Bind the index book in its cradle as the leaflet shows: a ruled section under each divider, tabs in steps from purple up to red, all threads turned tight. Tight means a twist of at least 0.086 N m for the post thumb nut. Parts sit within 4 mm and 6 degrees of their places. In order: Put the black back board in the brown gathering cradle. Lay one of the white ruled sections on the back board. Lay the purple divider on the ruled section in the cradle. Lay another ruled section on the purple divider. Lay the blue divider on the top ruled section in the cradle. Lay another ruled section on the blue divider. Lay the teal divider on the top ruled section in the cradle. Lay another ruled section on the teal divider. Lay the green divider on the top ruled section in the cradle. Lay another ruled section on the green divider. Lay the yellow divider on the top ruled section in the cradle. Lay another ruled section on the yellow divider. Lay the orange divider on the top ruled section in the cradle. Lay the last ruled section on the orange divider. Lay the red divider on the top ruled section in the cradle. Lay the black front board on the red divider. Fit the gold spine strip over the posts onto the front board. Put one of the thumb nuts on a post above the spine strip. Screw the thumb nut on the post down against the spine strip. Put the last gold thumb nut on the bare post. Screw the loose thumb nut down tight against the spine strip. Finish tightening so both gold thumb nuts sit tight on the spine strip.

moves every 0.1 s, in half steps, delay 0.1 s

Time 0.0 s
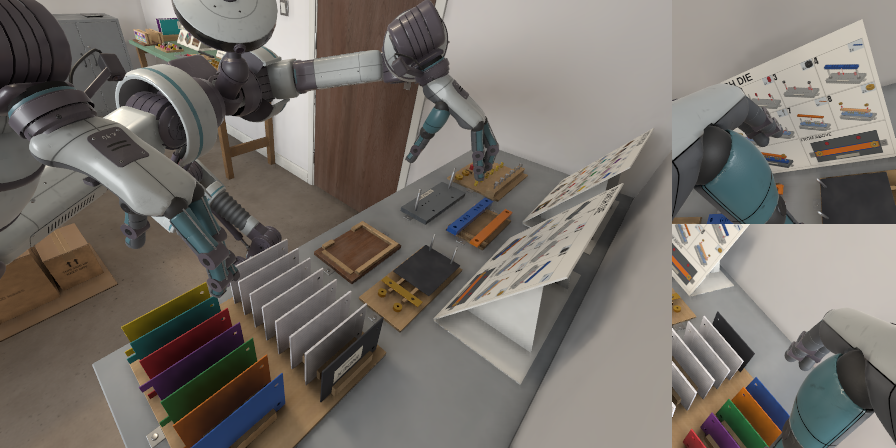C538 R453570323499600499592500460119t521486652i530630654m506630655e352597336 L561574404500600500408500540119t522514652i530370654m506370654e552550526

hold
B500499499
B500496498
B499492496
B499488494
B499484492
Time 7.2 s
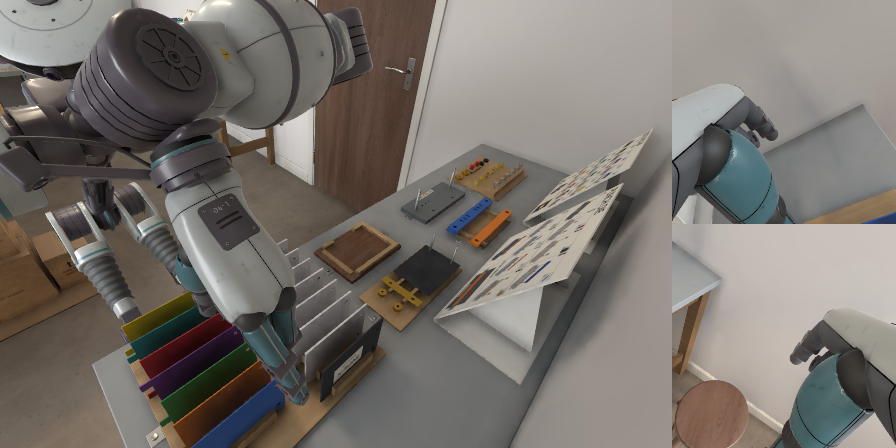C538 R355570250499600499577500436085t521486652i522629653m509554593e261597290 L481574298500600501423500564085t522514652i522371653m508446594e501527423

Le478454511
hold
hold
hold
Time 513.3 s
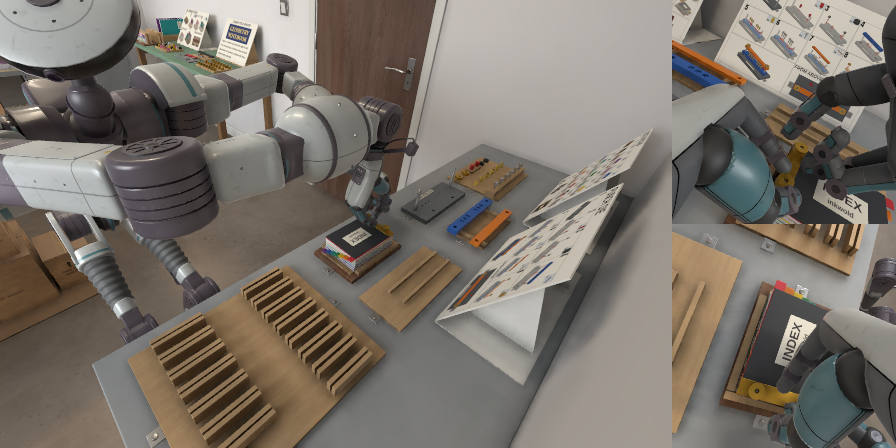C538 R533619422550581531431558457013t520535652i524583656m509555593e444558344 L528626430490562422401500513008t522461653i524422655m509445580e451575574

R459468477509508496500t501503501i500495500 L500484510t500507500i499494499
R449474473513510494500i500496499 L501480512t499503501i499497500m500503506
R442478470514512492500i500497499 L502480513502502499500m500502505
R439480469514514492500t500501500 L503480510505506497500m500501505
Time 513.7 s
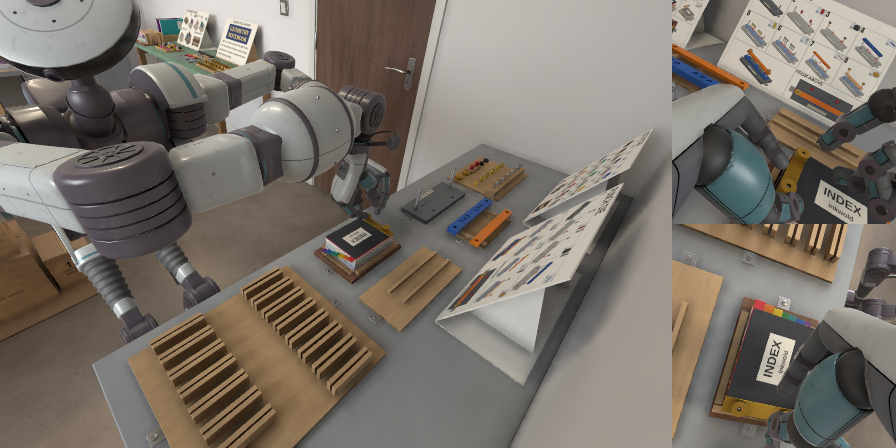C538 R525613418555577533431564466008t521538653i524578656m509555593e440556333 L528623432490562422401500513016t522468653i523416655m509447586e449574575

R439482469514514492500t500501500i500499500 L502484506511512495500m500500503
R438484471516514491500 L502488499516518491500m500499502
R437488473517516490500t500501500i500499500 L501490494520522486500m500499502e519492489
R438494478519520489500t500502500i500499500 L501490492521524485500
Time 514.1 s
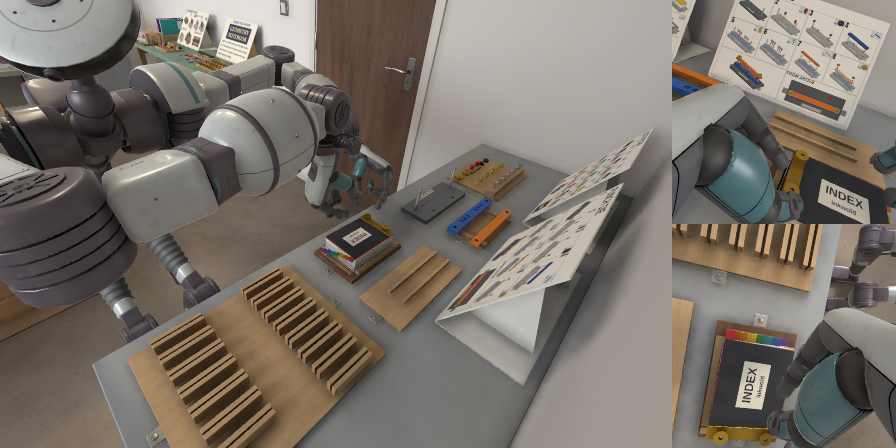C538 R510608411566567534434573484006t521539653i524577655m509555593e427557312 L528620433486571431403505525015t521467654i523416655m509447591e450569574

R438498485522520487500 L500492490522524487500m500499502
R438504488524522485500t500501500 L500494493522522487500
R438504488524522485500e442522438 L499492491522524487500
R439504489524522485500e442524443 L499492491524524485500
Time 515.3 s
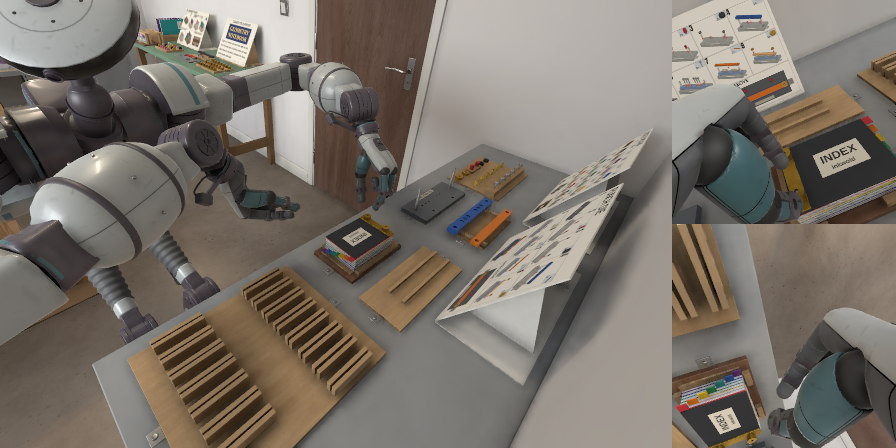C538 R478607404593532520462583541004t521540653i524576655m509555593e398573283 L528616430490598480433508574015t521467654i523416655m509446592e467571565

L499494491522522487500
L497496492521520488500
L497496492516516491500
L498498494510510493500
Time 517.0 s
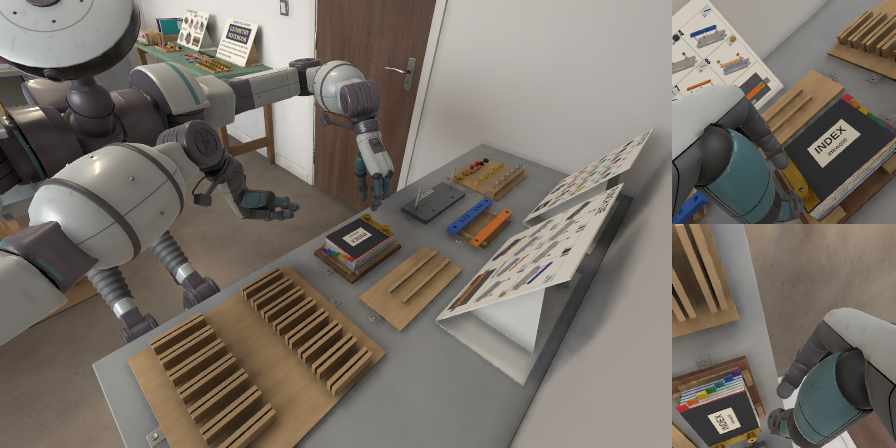C538 R478607404593532520462583541004t521540653i524576655m509555593e397574283 L527615428500600500449500586016t521467654i523416655m509446593e477573558

Lt500527502i504471502m498488538
Lt500539500i509463500m498453557
Lt501532498i508472498m501430546
Lt500522496i507482496m502438523
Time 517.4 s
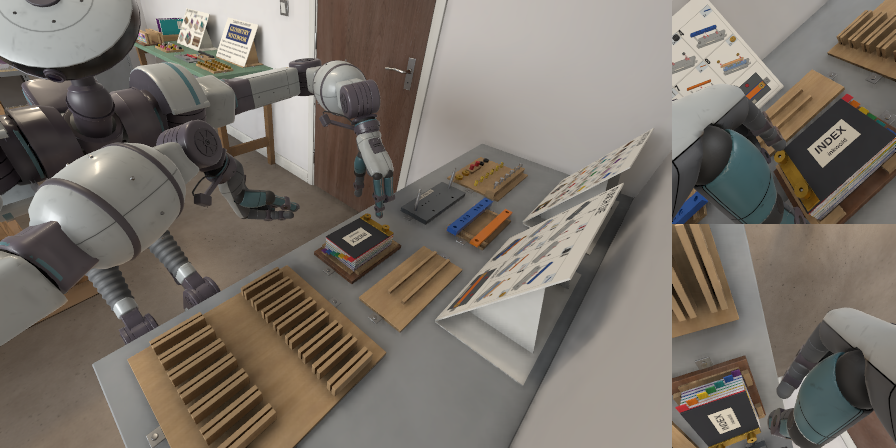C538 R478607404593532520462583541004t521540653i524576655m509555593e397574283 L527615428500600500449500586091t521503655i530379656m506406651e477573558

Lm503465503
Lm501487499
hold
hold
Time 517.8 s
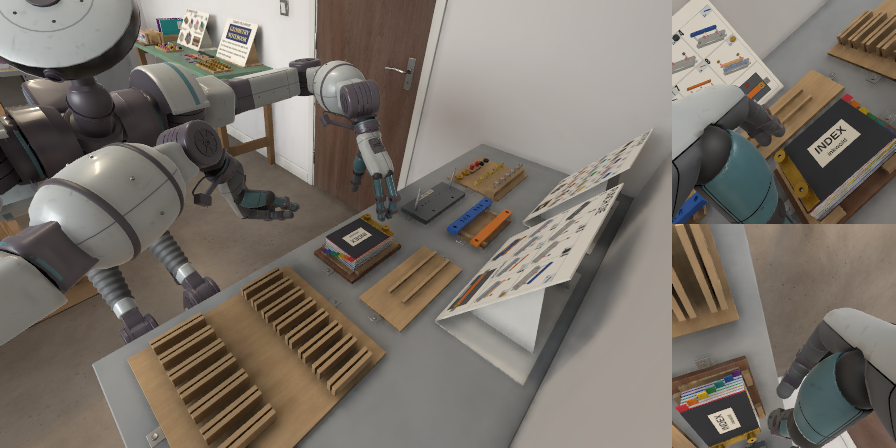C538 R478607404593532520462583541004t521540653i524576655m509555593e397574283 L527615428500600500449500586119t521513652i533371654m509370654e477573558

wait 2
L500502500t500494501i501506501m500503500
L500502500500504500500t500490501i501509501m500507500
L500504500500506500500t500488501i500511501m500510500
L501504502500508500500t500489500i500510500m500511500
L501504502500508500500t500489500i500510500m500511500
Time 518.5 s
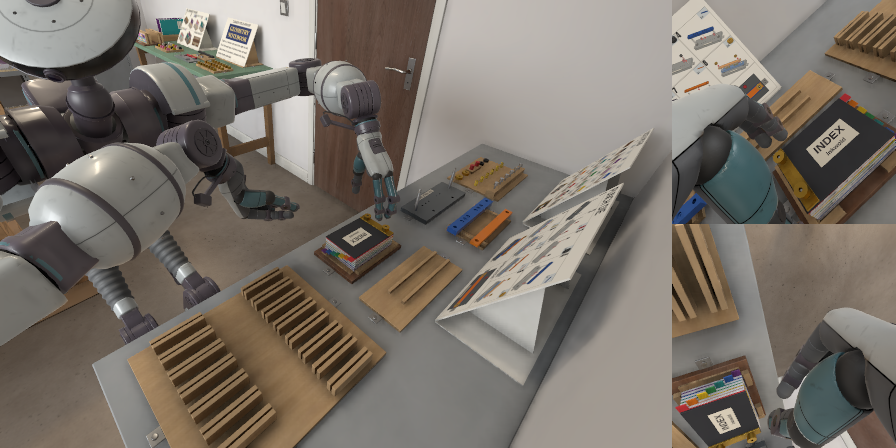C538 R478607404593532520462583541004t521540653i524576655m509555593e397574283 L527615428500600500451500587105t521504653i534380655m509376654e477573558

L500506500500510500500t500489500i500511500m500511500
L499506498500510500500t500489500i500511500m500511500
L500506500500510500500t500488500i500511500m500511500
L500504500501510502500t500489500i500511500m500511500
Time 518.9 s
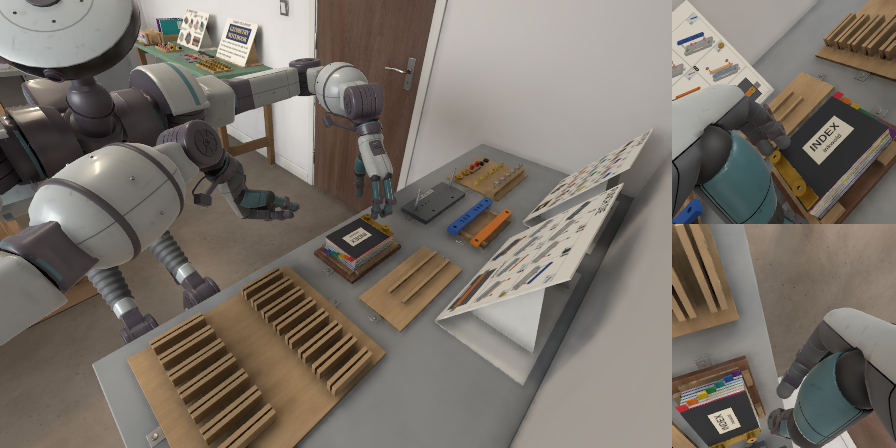C538 R478607404593532520462583541004t521540653i524576655m509555593e397574283 L527617428500600500458500591075t521489653i534395655m509392654e477573558

L500504500501508502500t500490500i500511500m500511500
L500506500498508501500t500491500i500511500m500511500
L500506500500510500500t500492500i500511500m500511500
L500506500500510500500t500491500i500511500m500511500
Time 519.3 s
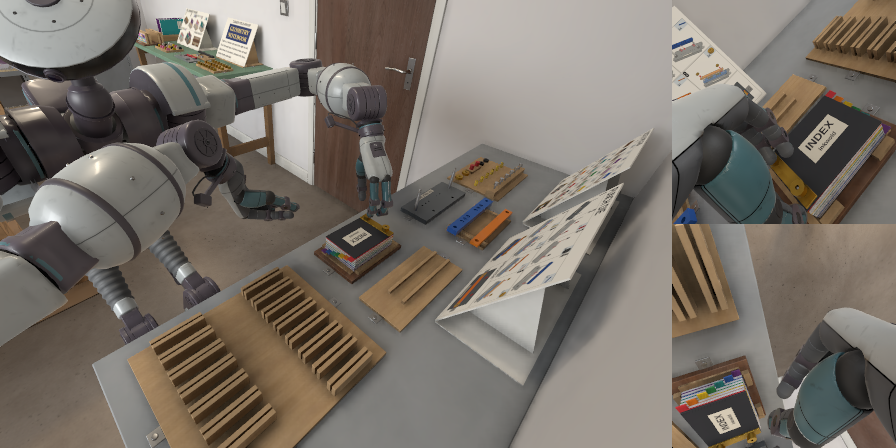C538 R478607404593532520462583541004t521540653i524576655m509555593e397574283 L527618429500600500464500593049t521477653i534409655m509405654e477573558

L500506500500510500500t500491500i500506500m500511500
L500504500500510500500t500492500i500505500m500505500
L500504500500510500500t500497500m500505500
L500506500500508500500t500501500m500501500
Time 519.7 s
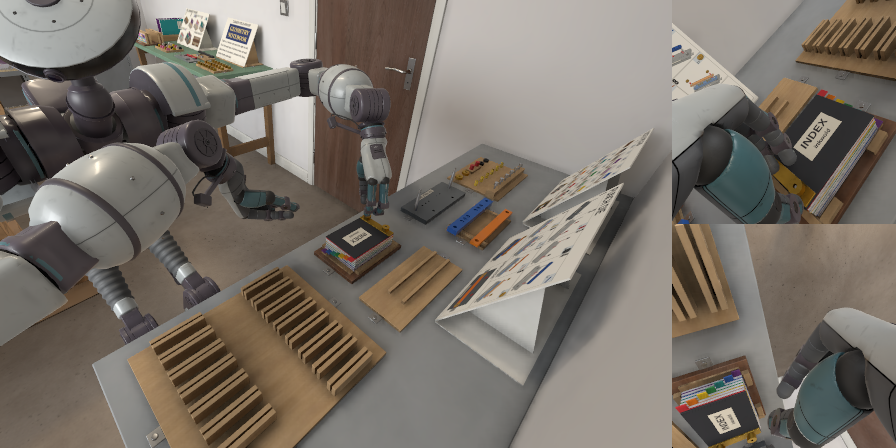C538 R478607404593532520462583541004t521540653i524576655m509555593e397574283 L527619428500600500472500596030t521467653i534418655m509416654e477574557

L500506500500508500500t501496499i500503499m500503499
L500504500500510500500t500499500i500500499m500501500
L500504500500510500500t500496500i500502500m500501500
L500506500500510500500t500493498i499503499m500503499
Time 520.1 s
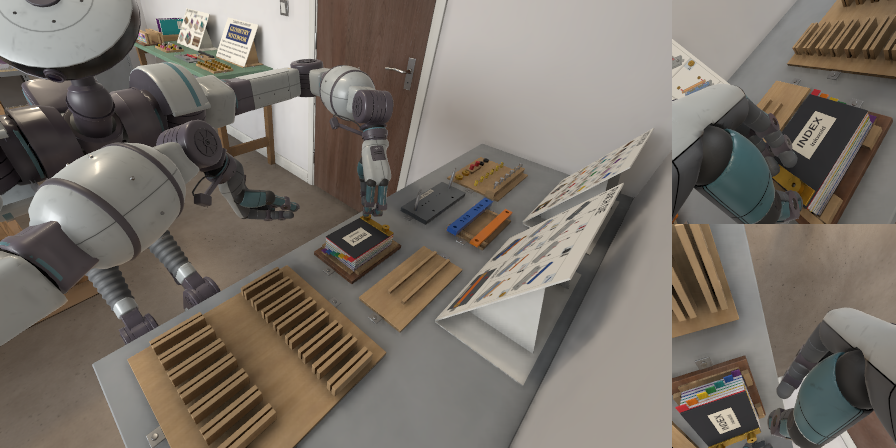C538 R478607404593532520462583541004t521540653i524576655m509555593e397574283 L527620428500600500479500598025t522465653i534420654m509419654e478574557

L500506500500510500500t500501500i500499500m500500501
L500506500501508502500t500502500i500498500
L500504500501508502500m500498501
L500504500500506500500
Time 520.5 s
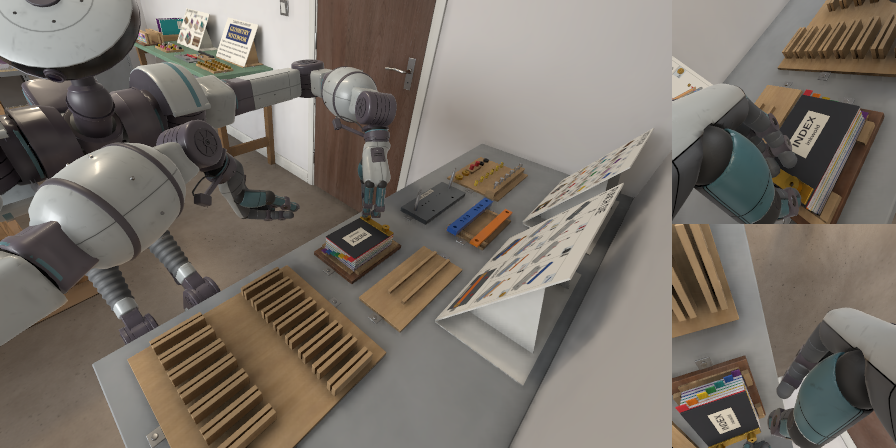C538 R478607404593532520462583541004t521540653i524576655m509555593e397574283 L527621428500600500485500599025t521464653i533419654m509419655e479574556

L500502500500504500500
hold
hold
L502504499498500501500t500499501m500501500
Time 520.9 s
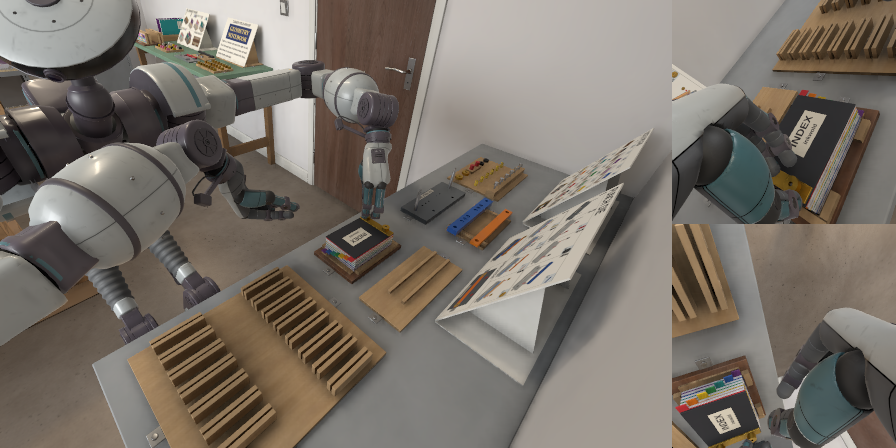C538 R478607404593532520462583541004t521540653i524576655m509555593e397574283 L527621428500600500488500599026t521465653i533419654m509418655e479574556

L502508499496500501500t500498500
L502514499494500502500t501492499i500503500m500504499
L502516499494500502500t500499500i500499501m500501500
L503514500494500502500t500501500i500501500
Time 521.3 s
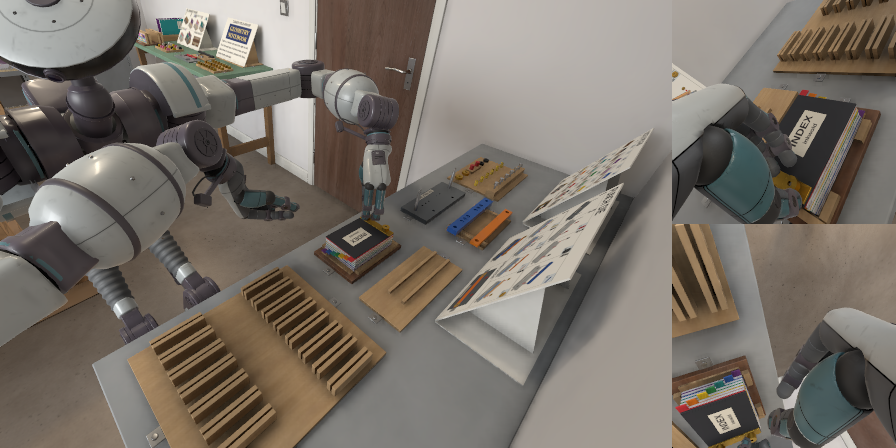C538 R478607404593532520462583541004t521540653i524576655m509555593e397574283 L527624428499600497488503599020t522461653i533420654m509421654e478574557

L502508499
L502504499498500501500
Lt500501500
hold
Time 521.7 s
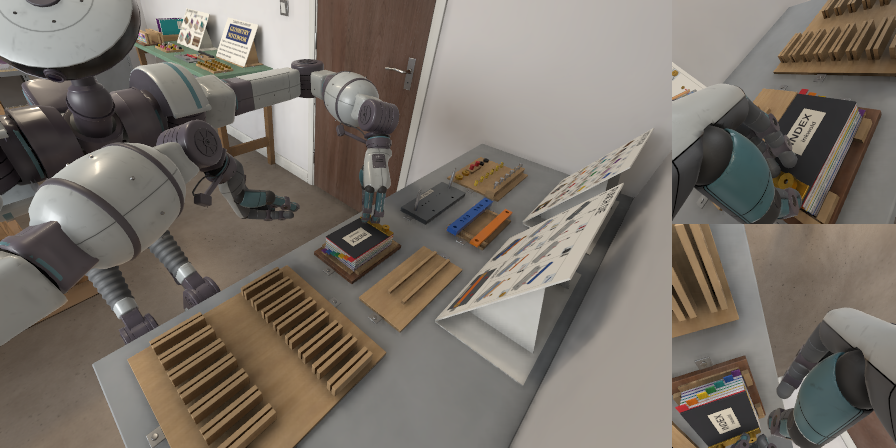C538 R478607404593532520462583541004t521540653i524576655m509555593e397574283 L528625428498600495488505599023t521463653i533420654m509420655e478574557

hold
Lt500497500i500502500m500504500
Lt500496500i500504500m500505500
Lt500496500m500505500
Lt500496500i500504500m500505500
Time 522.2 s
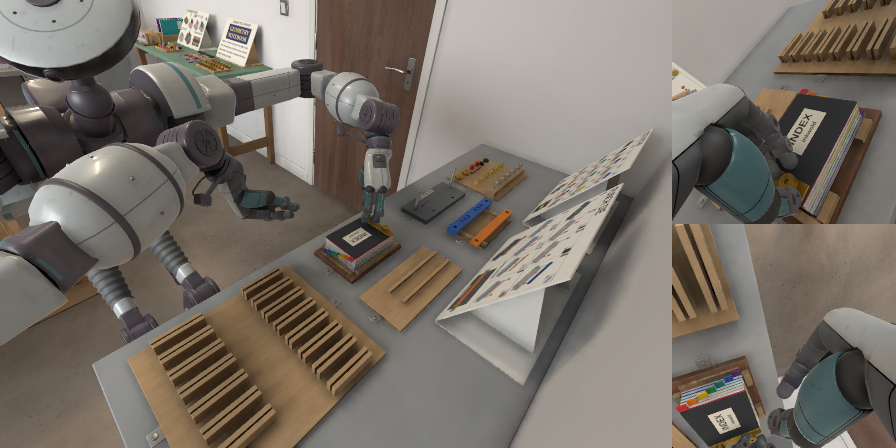C538 R478607404593532520462583541004t521540653i524576655m509555593e397574283 L528625428498600495488505599017t521461653i533424654m509425655e478574557

Lt500501500i500504500m500505500
Li500504500m500505500
Li500504500m500501500
Li500504500
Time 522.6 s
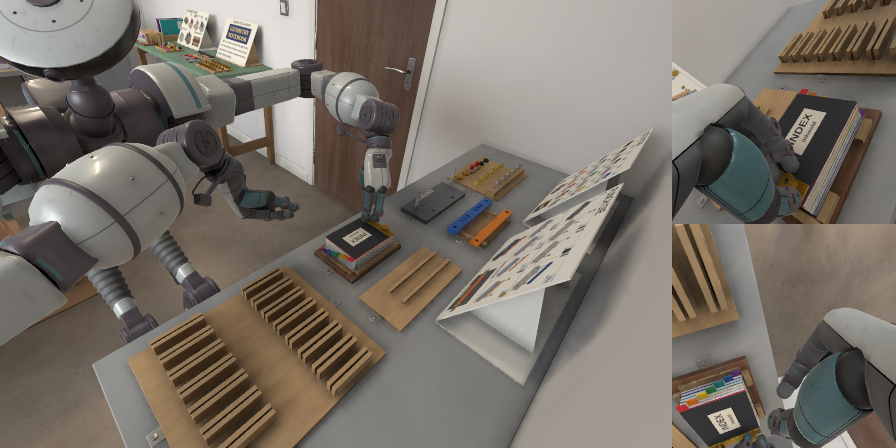C538 R478607404593532520462583541004t521540653i524576655m509555593e397574283 L528625428498600495488505599013t521462653i534428654m509429655e478574557

Li500504500
Lt500496500i500501500m500503499
Lt501490498i499503499m500506498
Lt501485496i499506498m500508497
Lt501488496i499505497m500506497
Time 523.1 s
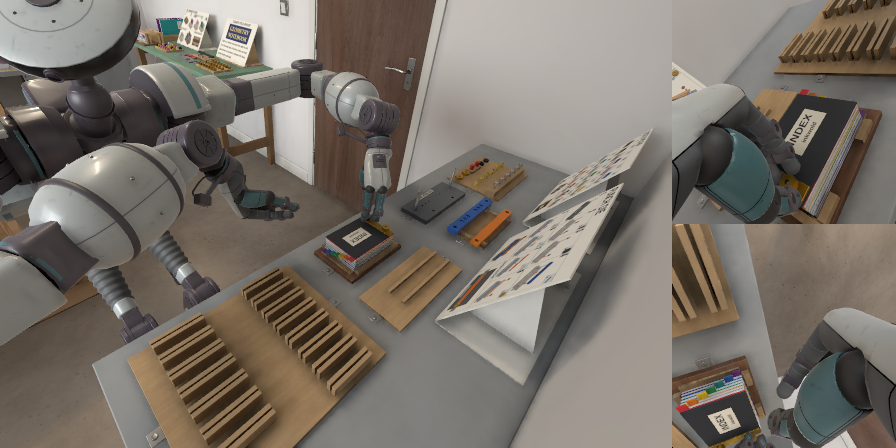C538 R478607404593532520462583541004t521540653i524576655m509555593e397574283 L528625428498600495488505599010t522460653i534430655m509430655e478574557

L500502500500502500500t501487496i499507497m499507497
L499502498500504500500
Lt500488497
Lt500487497
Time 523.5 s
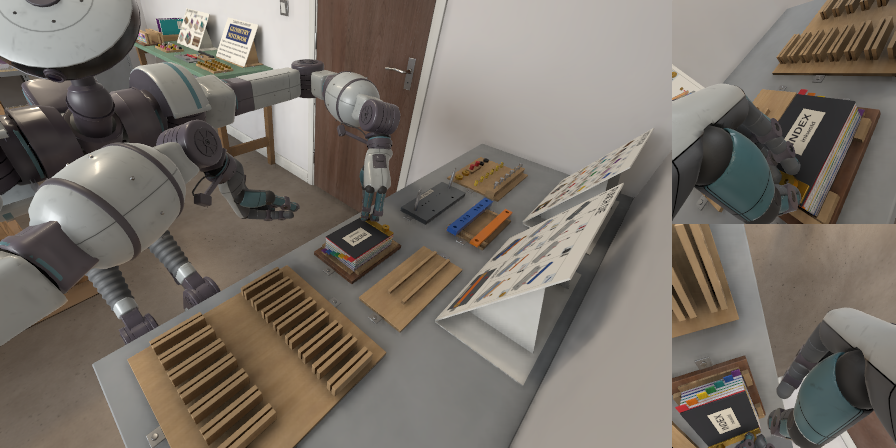C538 R478607404593532520462583541004t521540653i524576655m509555593e397574283 L528625428498600495490505599008t522460653i534430654m508432654e478574557

Lt501485496i498507498
Lt501483495i498508497m500507497
Lt501482494
L500502500i498509497
hold
L500502500500510500500
L500502500500532500500
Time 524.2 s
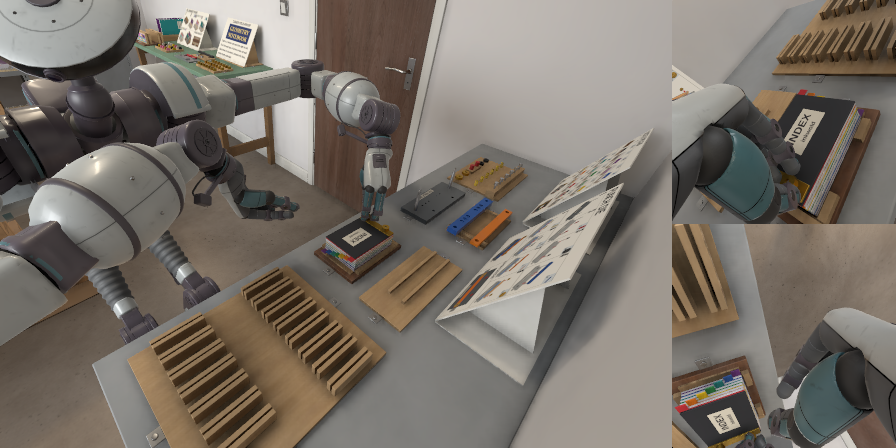C538 R478607404593532520462583541004t521540653i524576655m509555593e397574283 L528625428498600495492505600008t522459653i534430654m509432654e478574557

L500502500500552500500
L499502498501560502500
L499502498501552502500t498484495
L497504500501528502500
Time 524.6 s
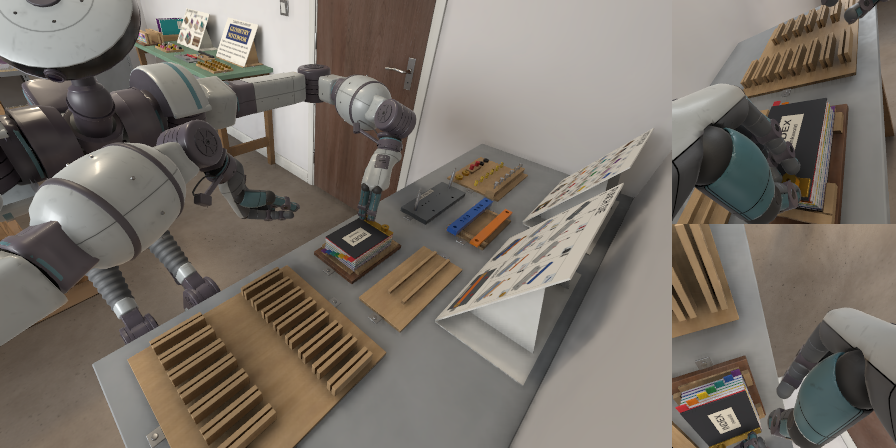C538 R478607404593532520462583541004t521540653i524576655m509555593e397574283 L528625428496600496531505595005t523457652i534430655m508434653e485577550

L497504500t498491497i499507497m500501499
L497504500501502502500t497496499i499505498m500499500
Lt497497500m501498501
hold
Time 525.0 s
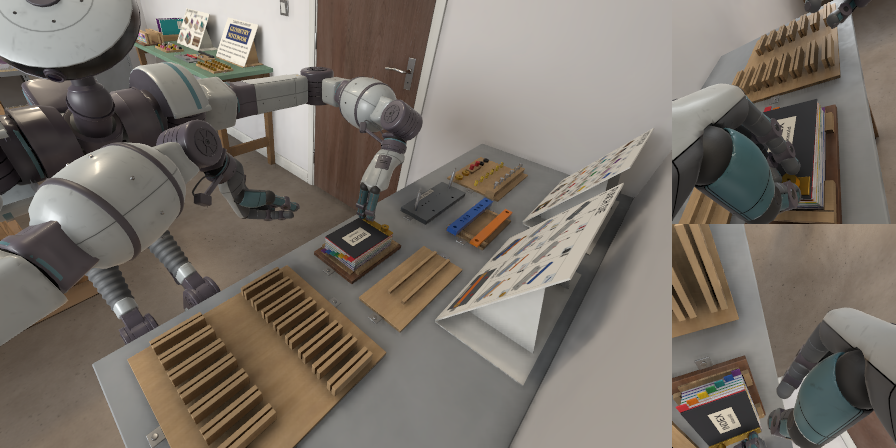C538 R478607404593532520462583541004t521540653i524576655m509555593e397574283 L528625428496600496534505594006t523458653i534430654m508434653e487578549

L497504500500500500500
Lt497495498i499504499m500497501
hold
hold
Lm501497502
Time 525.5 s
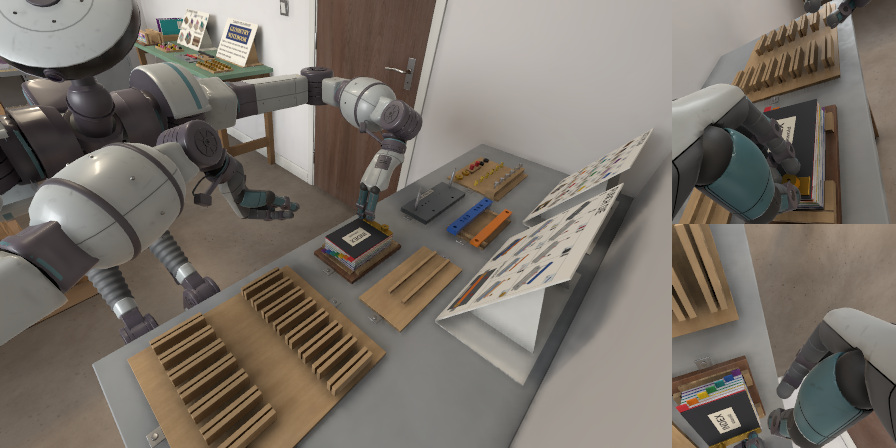C538 R478607404593532520462583541004t521540653i524576655m509555593e397574283 L528625428496600496534505594006t522459653i534430655m509435653e486578549

hold
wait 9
L497504500500524500500
L497504500500546500500e537508462
L497504500501556502500
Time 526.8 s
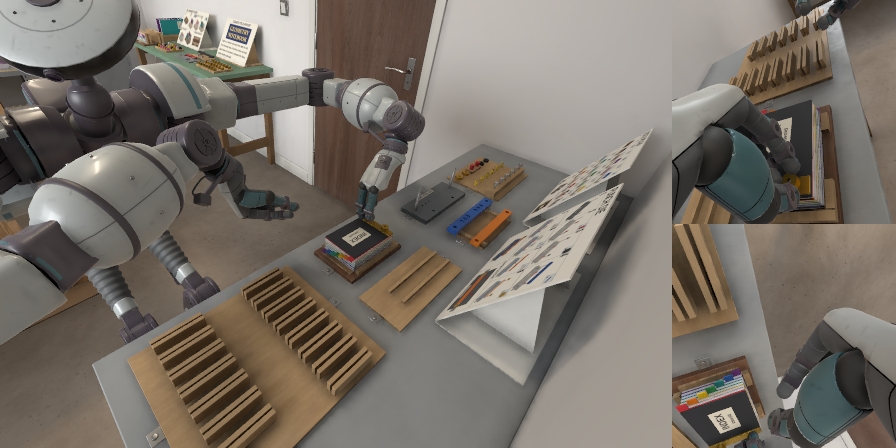C538 R478607404593532520462583541004t521540653i524576655m509555593e397574283 L528625428496600496549505587006t522459653i534429655m509435653e490579546

L497504500501554502500
L498504501501534502500
hold
hold
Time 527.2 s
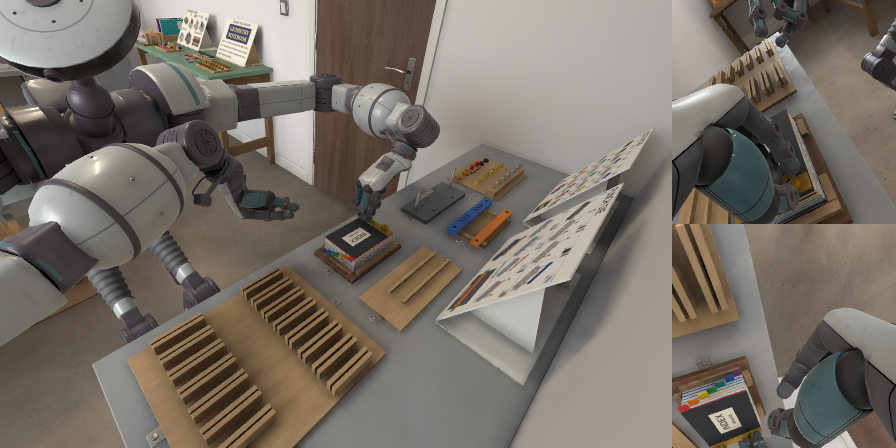C538 R478607404593532520462583541004t521540653i524576655m509555593e397574283 L528625428494600497570506572007t520459652i534429655m509433654e495580539

hold
hold
hold
hold
hold
hold
Lt501495499i499506498
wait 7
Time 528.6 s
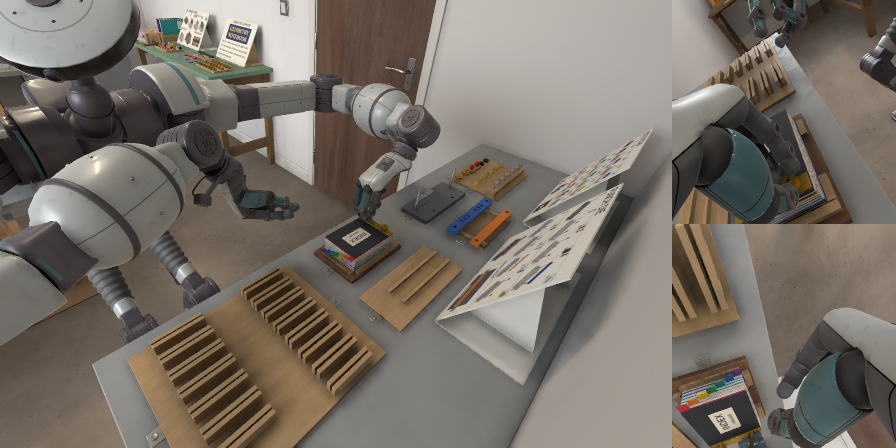C538 R478607404593532520462583541004t521540653i524576655m509555593e397574283 L528625428494600498570506572007t520459653i534430655m509433654e495580539

hold
Lt502495499
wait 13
Lt503495499
hold
hold
hold
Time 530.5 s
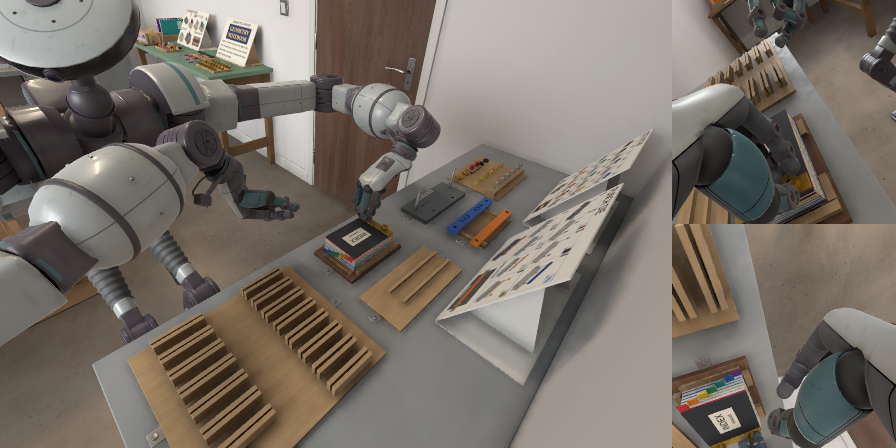C538 R478607404593532520462583541004t521540653i524576655m509555593e397574283 L528625428494600498570506572007t521459653i534430655m509433654e495580539

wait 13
Lm500499500
L498504501t501498499i499503499
L498504501501498502500t500501500i500499500m500499500
L498504501500488500500
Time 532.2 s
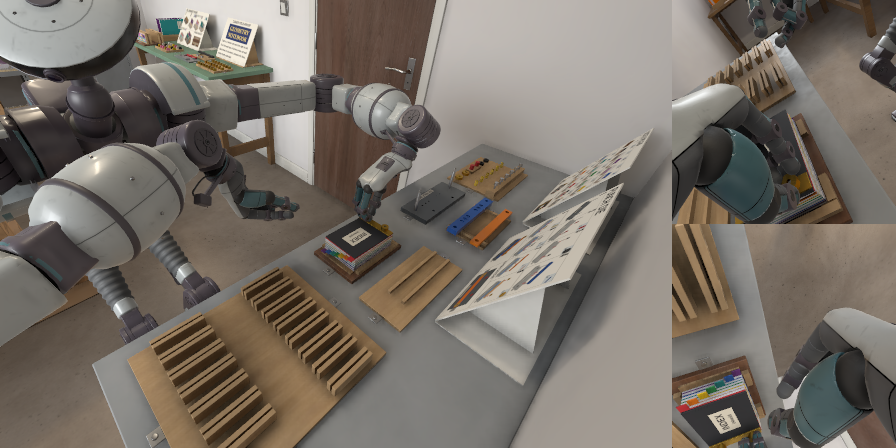C538 R478607404593532520462583541004t521540653i524576655m509555593e397574283 L528625428494600498570506572008t521460653i534430655m509433654e495580539

L498506501502478499500i500499500
L500506503500470500500t501501500i500499500m500498501
L500506503500470500500t501501500i500498500m500497501
L498504501500480500500t501505500i500494500m500493501
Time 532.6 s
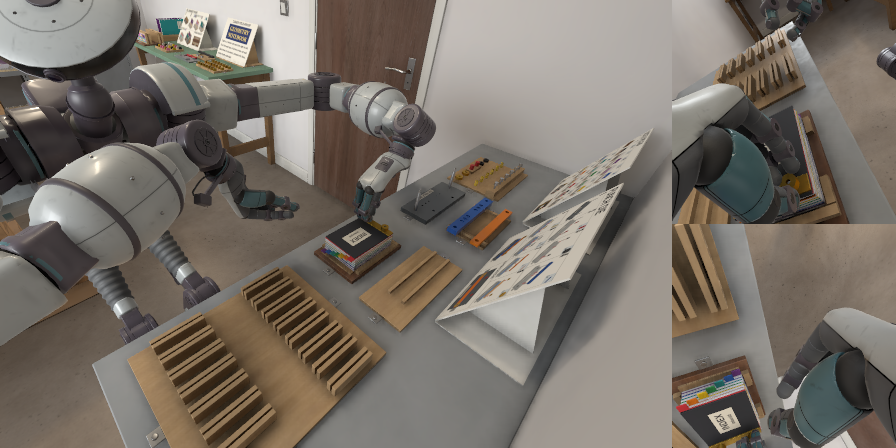C538 R478607404593532520462583541004t521540653i524576655m509555593e397574283 L528625428495600497556505582011t520462653i534428655m509432654e491579544

Lt501505500i500493500m500488500
L500502500i500495500m500487500
Lt500501500m500494500
Lt500498500m500500501
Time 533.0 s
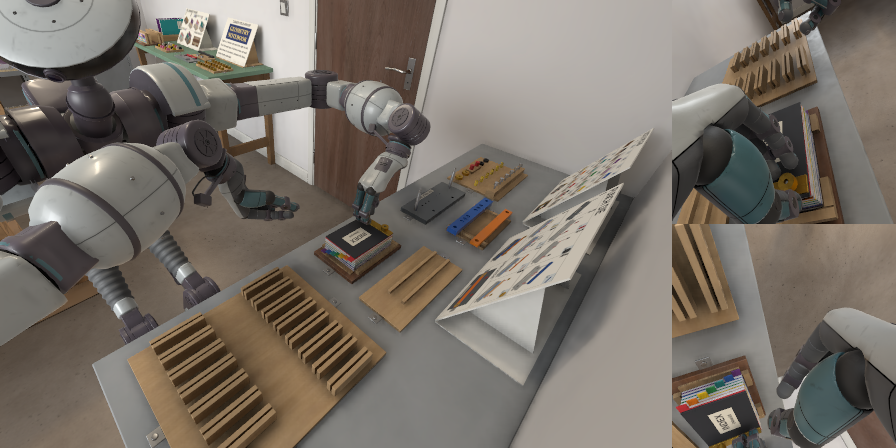C538 R478607404593532520462583541004t521540653i524576655m509555593e397574283 L527626428495600497552505586025t521466653i534421655m509421654e490579545

Lt500497500m500503500
Lt500498500i500502500m500501500
Lt500496501i500505500m500504500
Lt500496500i500505500m500505500
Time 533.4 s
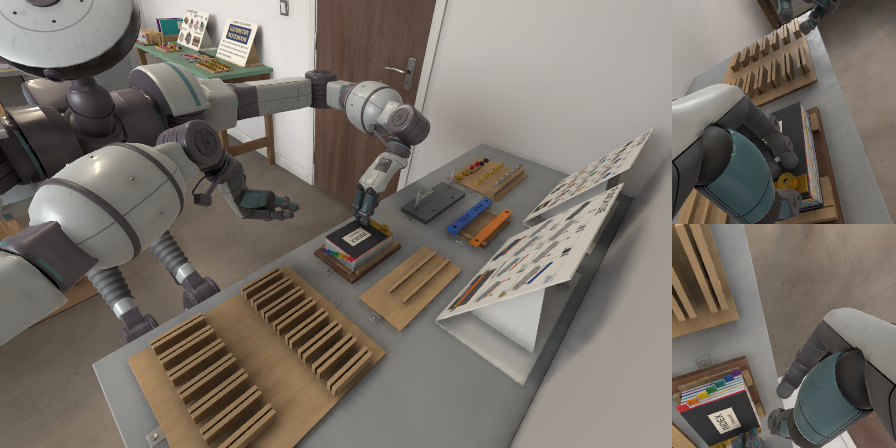C538 R478607404593532520462583541004t521540653i524576655m509555593e397574283 L527626428495600497552505586022t521464653i534422655m509421655e490579545

Lt500496500i500506500m500505500
Lt500499500i500506500m500506500
L500498500i500506500m500505500
Li500506500m500506500
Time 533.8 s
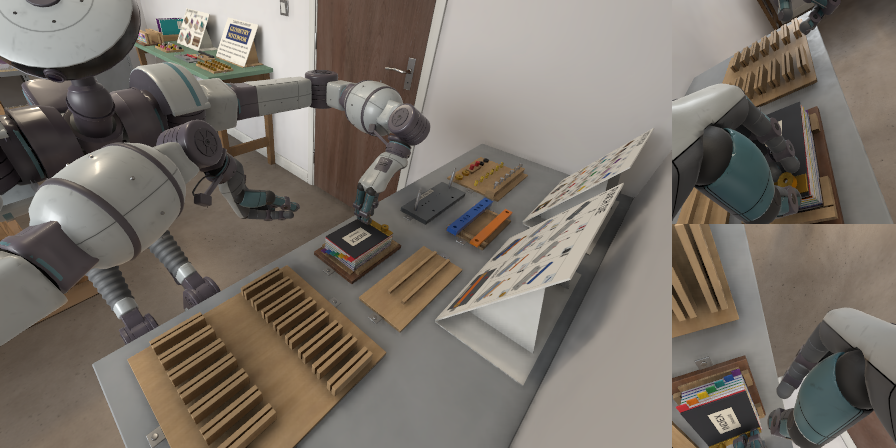C538 R478607404593532520462583541004t521540653i524576655m509555593e397574283 L527626428495600497552505586014t521462653i534428655m509426655e490579545

Li499501500m500506500
Lt500495499i499503499m500502499
Lt501488497i498506498m500503498
Lt501484496i499508497m500504497
hold
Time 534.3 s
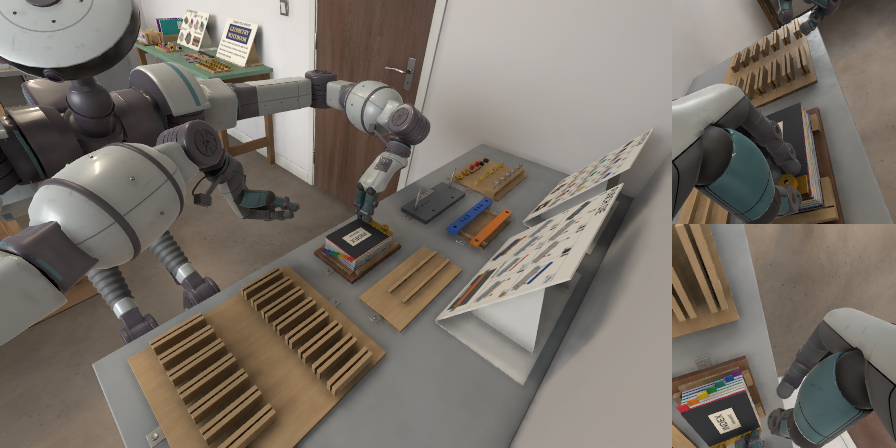C538 R478607404593532520462583541004t521540653i524576655m509555593e397574283 L527626428495600497551505586009t522460653i534431655m509431655e490579545

L500500500i498509497m499506497
L500500500500502500500t501484496i498509497m499507497
L500500500500504500500t501483495i498510497
Lt501481494i498511496m500508496
hold
